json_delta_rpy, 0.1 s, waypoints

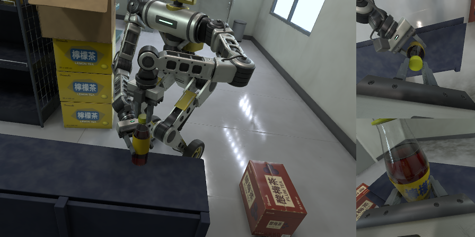R 466 228 73, 33 87 -36, 94 -35 0, 63. L 464 219 205, 1 0 -100, -17 98 0, 33. Camera 988 670 660, -72 -43 -54, -59 80 15

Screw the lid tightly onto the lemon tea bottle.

{"right": {"position": {"x": -0.8, "y": 0.2, "z": -0.8}, "rotation": {"roll": -0.1, "pitch": 0.2, "yaw": 1.6}, "grip": 0.53}, "left": {"position": {"x": -1.5, "y": 0.5, "z": -1.0}, "rotation": {"roll": 0.4, "pitch": 0.6, "yaw": -1.4}, "grip": 0.25}}
